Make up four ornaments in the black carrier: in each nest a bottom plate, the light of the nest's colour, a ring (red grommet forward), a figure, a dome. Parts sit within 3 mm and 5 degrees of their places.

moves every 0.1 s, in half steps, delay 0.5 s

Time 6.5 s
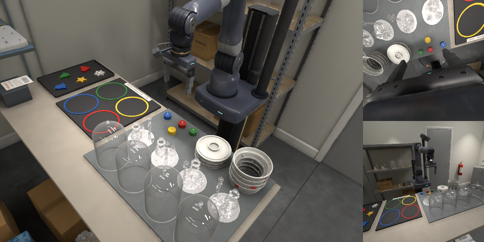C541 R510628440500600500427500569092e556547506

R577574462
R576576462497498499500
R568576465
R558572471
R540560480
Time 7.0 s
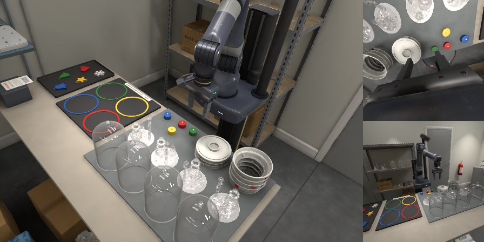C541 R531648429500600501428499569060e558549498

R520540490
R507520497
R503506501
R499500503
hold
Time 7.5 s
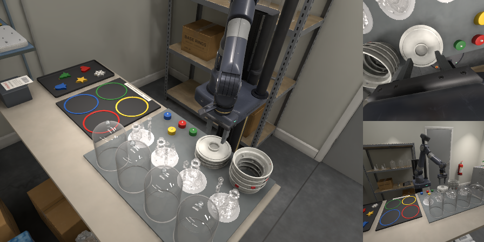C541 R550670419500600500427500568060e561555481

hold
hold
R497500503
R494502502
R492506501
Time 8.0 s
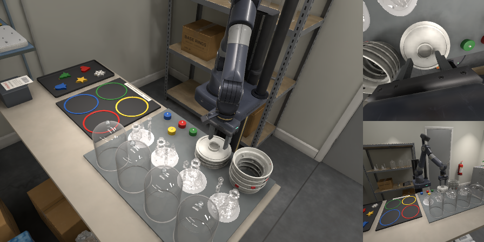C541 R551673419500600500427500568060e561556479

R490506502
R490506502
R494508500
R496508501
R499510503
R499510503
R498510501
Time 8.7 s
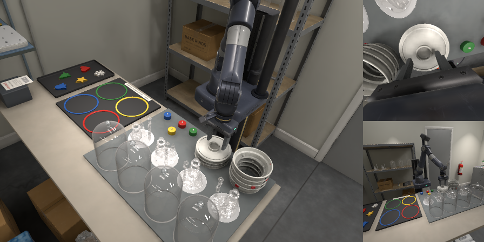C541 R549674419500600500427500568060e560557478

R496508501
R499504503
hold
hold
R499498503500500500460
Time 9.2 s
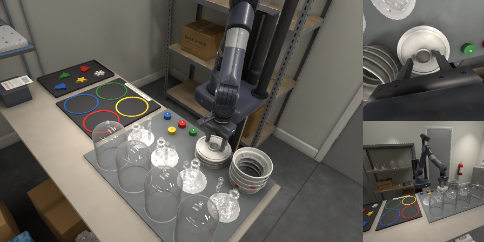C541 R548677418500600500427500568060e559558477

R499498503500500500460
R498498501500500500460
R498500501500500500460
R499500503500500500490
R501500502500500500490
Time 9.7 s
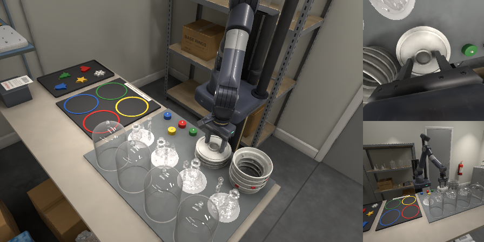C541 R548678418500600500427500568060e559558476

R501500502500500500490
R501492502
R499482503
R497462503
R493440505
R476416511
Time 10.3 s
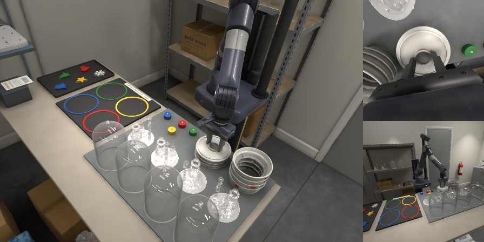C541 R548678418500600500427500568044e559559476

R454404524
R428410536
R408430544501500502500
R393452550
R386472555
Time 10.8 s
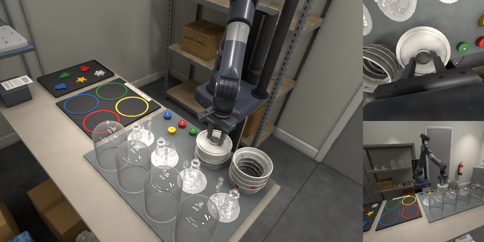C541 R547668419500600500427500568044e560556481

R384488555
R382498556
R382504556
R380508557
R382508556
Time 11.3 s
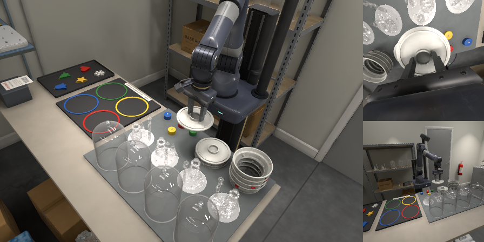C541 R524649429500600500427500568044e556550495

R384510555
R382510556
R382510556
R384508555
R382508556
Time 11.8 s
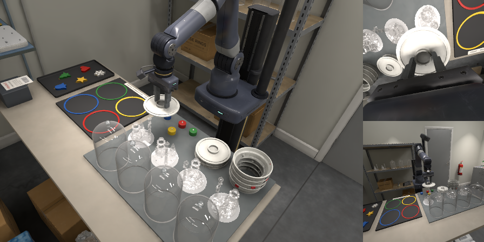C541 R492649443500600500427501568044e546552498

R382508556
R384510555
R386512555
R386516555
R386524555
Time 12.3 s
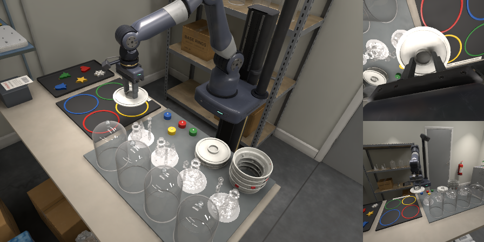C541 R460651458500600500427501568044e529558498

R392536552
R398552548
R408570544
R426588535
R447600525
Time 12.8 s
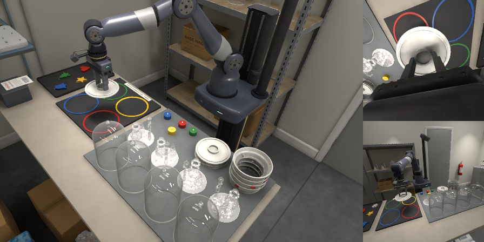C541 R428654472500600500427501568044e507572500

R473586513
R489564504
R498536501
hold
hold
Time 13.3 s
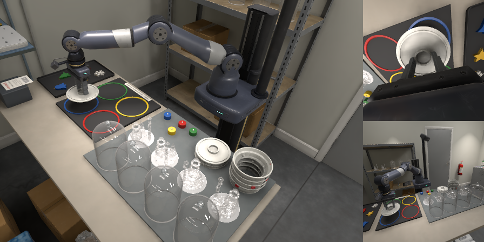C541 R403673484500600500427501568044e486601503

hold
hold
hold
R504496499
hold
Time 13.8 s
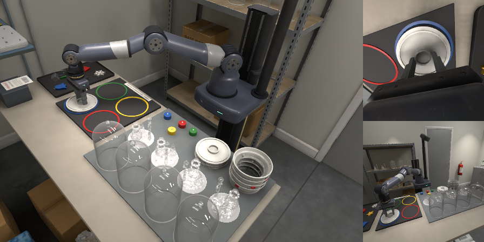C541 R401685485500600500427500568044e482612503

hold
hold
hold
hold
hold
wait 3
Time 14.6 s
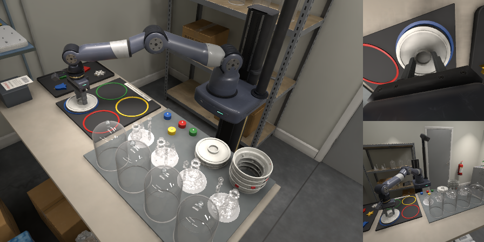C541 R401685484500600500427500568044e482612503

R500500500
R497502503
R495504504
R497506503
R502510499
R502508499
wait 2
R503500501502500499516
hold
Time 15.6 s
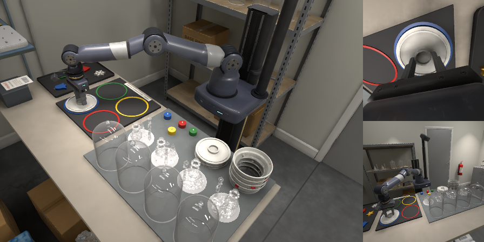C541 R400686485500600500427500568044e481614503

hold
hold
R501492502
R501478502
R508462499
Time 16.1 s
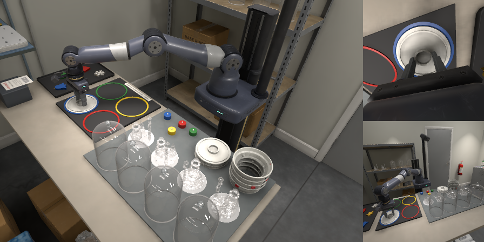C541 R400687485500600500427500568048e481615503

R524444491
R545436478
R574438465
R597446456
R608452452
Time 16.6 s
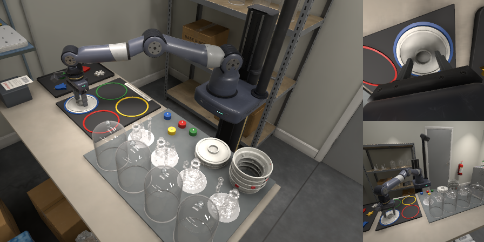C541 R400686485501600500427500568060e481615503

R610462451500500500500
R614468450
R614472450
R613472448
R613474448
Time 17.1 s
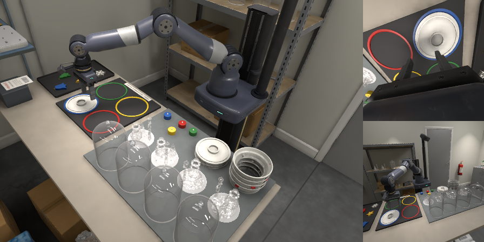C541 R415671478500600500427500568060e493589500

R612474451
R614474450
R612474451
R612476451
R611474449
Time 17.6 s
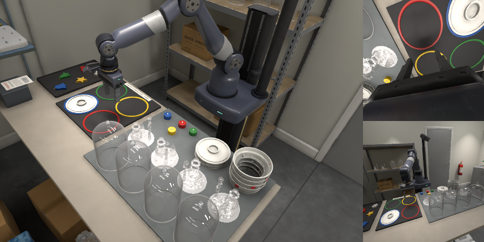C541 R445662464499600500427499568060e514567497

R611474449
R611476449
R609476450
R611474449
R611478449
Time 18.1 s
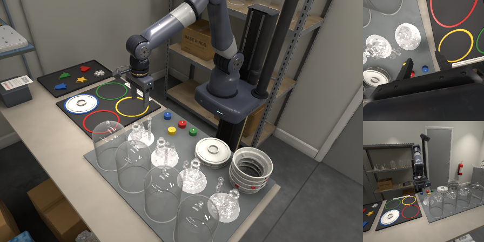C541 R476656451499600501427499568060e534556496

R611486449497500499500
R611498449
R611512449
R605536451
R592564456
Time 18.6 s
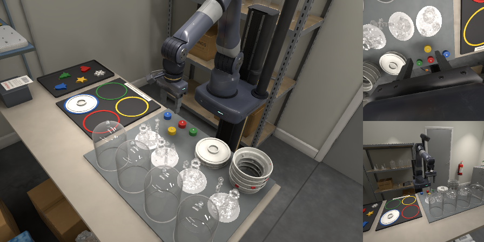C541 R510648436499600501427499568060e552550497

R573586466
R547600478
R527598487499498498500
R511576496
R502548499
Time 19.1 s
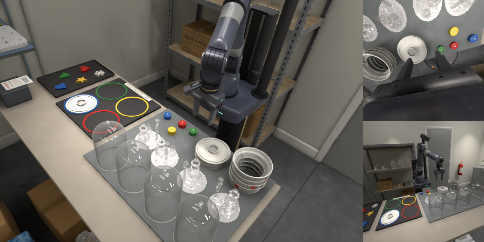C541 R537651424499600500427499568060e559550493

R498522501
hold
hold
hold
R501498502
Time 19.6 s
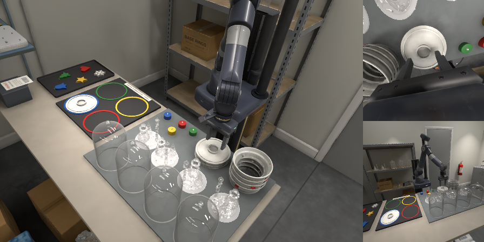C541 R549676418500600501426499568060e559558476

hold
R500498504
hold
R497500503
hold
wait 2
